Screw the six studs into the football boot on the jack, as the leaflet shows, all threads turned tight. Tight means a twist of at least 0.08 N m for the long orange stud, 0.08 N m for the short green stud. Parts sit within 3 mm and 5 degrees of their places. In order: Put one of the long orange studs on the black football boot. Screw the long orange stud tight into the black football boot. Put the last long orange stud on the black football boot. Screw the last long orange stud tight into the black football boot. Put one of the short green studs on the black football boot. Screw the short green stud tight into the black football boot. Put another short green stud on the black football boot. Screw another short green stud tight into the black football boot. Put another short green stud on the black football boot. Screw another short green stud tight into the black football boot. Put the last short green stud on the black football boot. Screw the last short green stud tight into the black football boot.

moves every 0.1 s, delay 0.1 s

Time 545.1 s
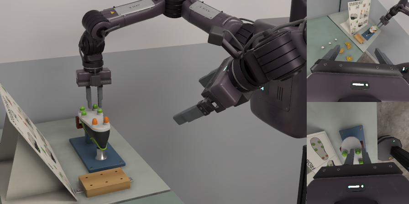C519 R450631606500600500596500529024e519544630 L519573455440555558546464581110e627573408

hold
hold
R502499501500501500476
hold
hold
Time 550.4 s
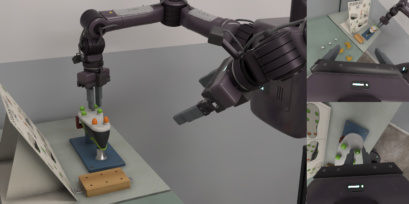C519 R450631606500600500553500585024e518553634 L519573455440555558546464581110e627573408

R501499500500446500500
R502499501501446500500
R501499501501446500500e499492495
R501499500500446500500
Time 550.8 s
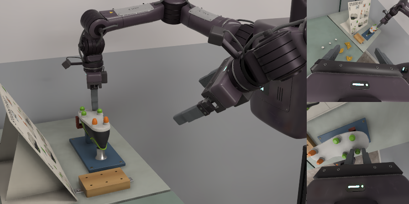C519 R450631606500600500473500596024e519550633 L519573455440555558546464581110e626574408

R501499500500446500500
R502500500500446500500e499492494
R501499500500446500500
R501499500501446500500e498498496
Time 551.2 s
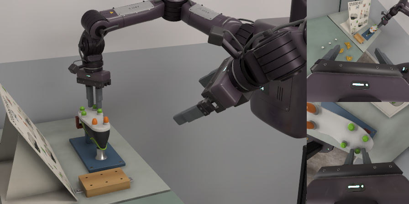C519 R450631606500600499410500544024e519547631 L519573455440555558546464581110e627573408

R502499500501446501500
R502500501500447500500e499501499
R501499501500446500500
R501499500500446500500
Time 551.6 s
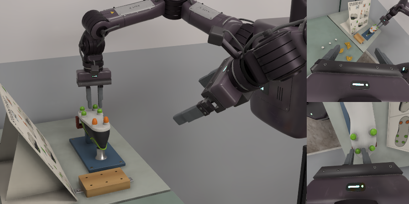C519 R450631606500600500407500463024e519546631 L519573455440555558546464581110e627573408

R501499500500446500500e497501497
R501499500500446500500
R502499500500446500500e498501498
R502499500500446501500
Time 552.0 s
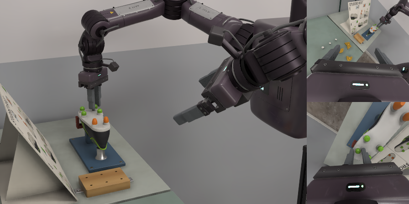C519 R450631606500600500465500406024e519546631 L519573455440555558546464581110e626573408

R501500501500447501500
R501499500501447500500e497501497
R501499500501446500500
R501500501500446500500e498502498
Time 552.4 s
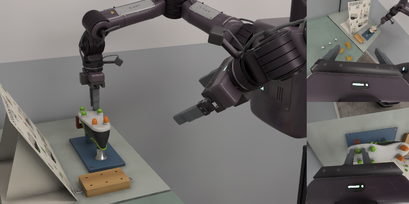C519 R450631606500600500546500411024e519546631 L519573455440555558546464581110e627573408

R501499500500446500500
R501499500500446500500e498500497
R501498500500446500500
R502499501500446500500
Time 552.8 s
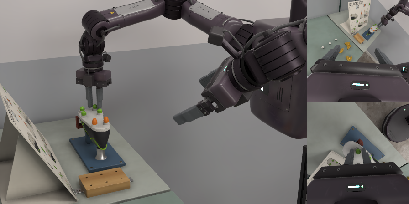C519 R450631606500600500597500475024e519546631 L519573455440555558546464581110e626574408

R501499500500458500500
R501499500500481500500
hold
hold
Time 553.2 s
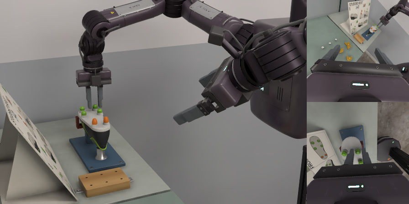C519 R450631606500600499594500533024e519544630 L519573455440555558546464581110e626574408

R502500500500500500476
hold
hold
hold
hold
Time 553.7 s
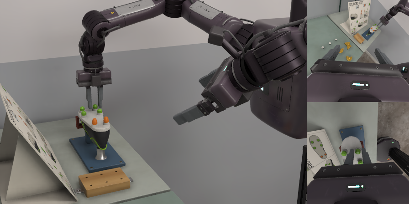C519 R450631606500600499594500533021e519544630 L519573455440555558546464581110e626574408

hold
R501499500500504500500
R501499500500524500500
R501499500500544500500
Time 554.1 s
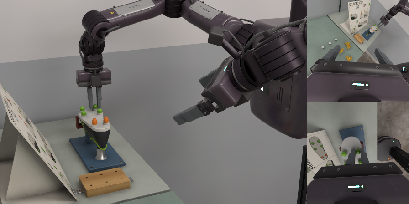C519 R450631606500600500597500526016e519544630 L519573455440555558546464581110e626574408

R501499501500552501500
R501499501500554501500
R501499501500554500500
R501499500500554500500
